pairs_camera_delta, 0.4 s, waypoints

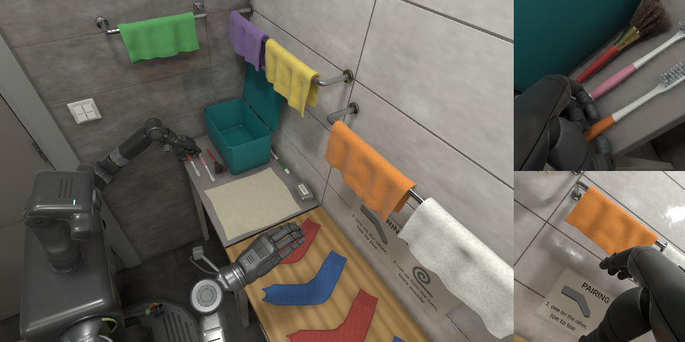R 63 182 737, 67 4 74, 47 -80 -38, 96, tips 15 -12 123, 21 106 124, 4 106 125, -13 107 122, -28 104 102. L -298 -52 1305, 0 69 73, -89 32 -31, 12, tips 17 -28 106, 18 -66 108, 6 -43 74, -10 -40 66, -22 -39 60. Base. Camera 1755, 0 -69 -73

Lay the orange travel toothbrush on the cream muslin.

R: position x=+0 y=+0 z=+0 | L: position x=+0 y=+4 z=+4 grip=+1 thumb thumb_x=+0 thumb_y=+0 thumb_z=+0 index index_x=+0 index_y=+0 index_z=+0 middle middle_x=+0 middle_y=+0 middle_z=+0 ring ring_x=+0 ring_y=+0 ring_z=+0 little little_x=+0 little_y=+0 little_z=+0
